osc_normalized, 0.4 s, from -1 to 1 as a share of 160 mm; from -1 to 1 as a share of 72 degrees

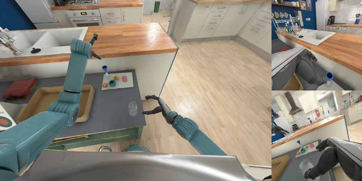R 377 -53 171, 19 89 -42, 98 -22 0, 84, tips 15 -2 124, 21 96 126, 4 96 125. L 667 290 283, 56 -23 -79, -38 -93 0, 42, tips 15 -8 125, 15 -86 126, 6 -44 74. Base. Camera 138 1 642, 58 1 -81, 2 -100 0

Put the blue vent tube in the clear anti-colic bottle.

[0.002, -0.001, -0.258, -0.001, 0.008, 0.001, -0.75, 0.000, 0.000, 0.000, 0.000, 0.000, 0.000, 0.000, 0.000, 0.000, 0.002, 0.001, -0.261, -0.002, 0.003, -0.001, 0.13, 0.000, 0.000, 0.000, 0.000, 0.000, 0.000, 0.000, 0.000, 0.000, 0.000, 0.002, 0.000]
